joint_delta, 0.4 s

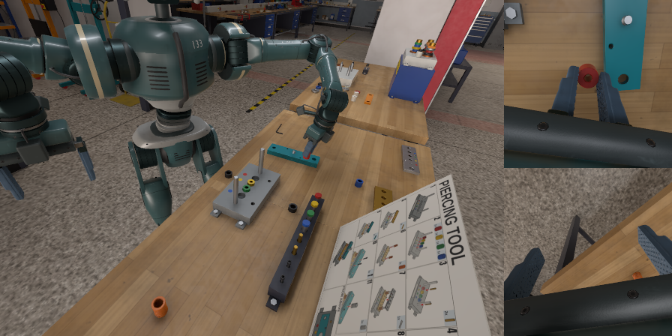R joints -20 108 24 125 106 -84 40, 340 -344 206, -1 -1 -100, -1 100 -1, 110. L joints 103 72 -118 108 -82 82 -130, 365 356 81, -20 -6 -98, -29 96 0, 23. Torso joints 435. Base. Camera 853 -228 549, -65 46 -61, 54 84 6

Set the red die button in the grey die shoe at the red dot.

R501499500500500500500500 L466357534516502488487490 B500500500
